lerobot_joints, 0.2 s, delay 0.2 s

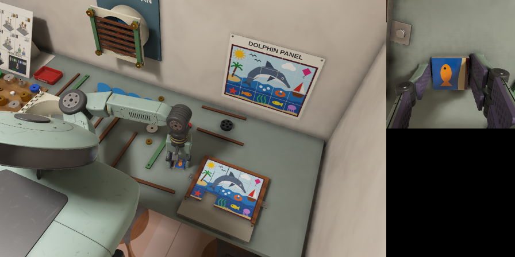R joints -47 99 76 130 74 95 80, 556 -116 20, 0 0 -100, -26 96 0, 50. Torso joints 591. Base. Camera -91 -403 1040, 61 23 -76, 39 -92 4
{"j1.pos": -47.4, "j2.pos": 98.9, "j3.pos": 75.5, "j4.pos": 130.4, "j5.pos": 73.6, "j6.pos": 95.0, "j7.pos": 79.9, "grip.pos": 42, "t1.pos": 591.2, "forward.pos": 0.0, "left.pos": 0.0, "turn_left.pos": 0.0}

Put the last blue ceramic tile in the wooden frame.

{"j1.pos": -47.4, "j2.pos": 98.9, "j3.pos": 75.5, "j4.pos": 130.3, "j5.pos": 73.6, "j6.pos": 95.0, "j7.pos": 79.9, "grip.pos": 33, "t1.pos": 591.2, "forward.pos": 0.0, "left.pos": 0.0, "turn_left.pos": 0.0}
